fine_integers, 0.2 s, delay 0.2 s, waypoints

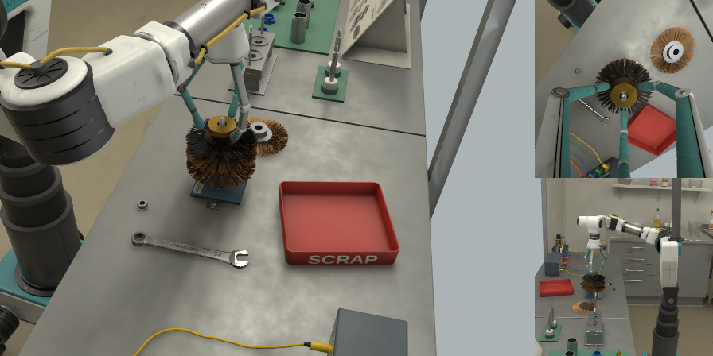R 467 23 153, 0 0 -100, 91 41 0, 64, tips 0 -38 200, 33 19 199, -33 19 200. Base. Camera 764 -742 767, -19 72 -67, 95 32 7
46678,2253,15323,-17000,-26399,-19,6358,0,-3840,19969,3287,1888,19931,-3308,1922,19950,0,0,0

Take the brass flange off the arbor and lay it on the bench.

46683,2264,15384,-17090,-26306,-71,5027,0,-3043,19972,2708,1592,19936,-2723,1506,19956,80,1,-4
